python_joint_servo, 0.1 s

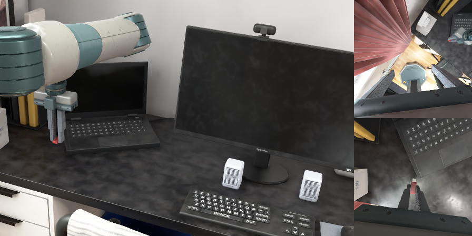R joints 81 54 -111 85 -93 62 75, 615 -434 79, 0 0 -100, -66 -75 0, 17. L joints 123 6 -105 96 -58 77 -99, 518 -72 460, 0 0 -100, 0 -100 0, 128. Torso joints 773. Camera -749 -136 851, 79 -43 -44, -44 -89 7
right.servo_j([1.422, 0.937, -1.934, 1.482, -1.624, 1.077, 1.300])
right.gripper.move(0.017)
left.servo_j([2.143, 0.108, -1.839, 1.673, -1.012, 1.348, -1.720])
left.gripper.move(0.128)
torso.move(0.773)

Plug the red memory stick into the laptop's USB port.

right.servo_j([1.407, 0.896, -1.920, 1.423, -1.618, 1.081, 1.502])
right.gripper.move(0.000)
